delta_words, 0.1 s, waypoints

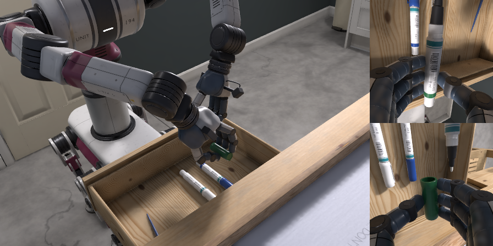R 24 559 650, 44 86 26, 66 -50 55, 16, tips 0 -18 144, 23 15 146, 0 15 146, -23 15 146. L -15 580 790, -37 86 -35, -71 -50 -49, 13, tips 0 16 144, 23 -15 146, 0 -15 146, -23 -15 146. Camera 716, -6 59 81, 99 11 0

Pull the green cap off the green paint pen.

R left 67 down 17 near 13 tipnear 6 cw 1 tipleft 11 close 14t500531483i500483493m500484494r500484494 L right 37 down 20 near 12 tipaway 8 ccw 1 tipright 9 close 13t500470483i500519491m500519491r500518492
